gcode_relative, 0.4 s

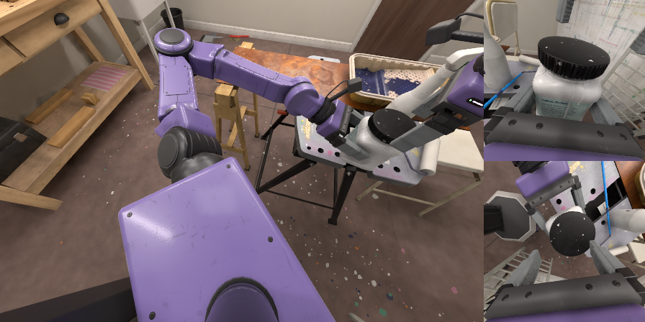R 479 72 985, 8 5 -100, 95 31 9, 94. L 484 115 882, 54 -78 -31, -82 -57 0, 93. Camera 82 56 1236, 22 40 -89, 87 -49 0

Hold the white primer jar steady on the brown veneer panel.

T1 G91 G1 X-0.9 Y4.3 Z15.3 A6.1 B-11.4 C5.8 S94.0
T2 G91 G1 X41.9 Y90.4 Z-0.3 A-0.1 B0.1 C14.6 S83.6
